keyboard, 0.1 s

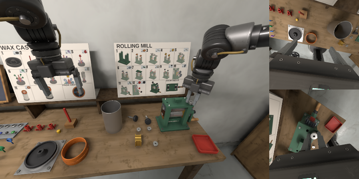R 282 310 397, 0 100 0, 73 0 -68, 21. L -267 204 322, 0 100 0, 100 0 10, 110. Base. Camera 497, 0 52 85, 100 0 0

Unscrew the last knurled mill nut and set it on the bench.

R> x9
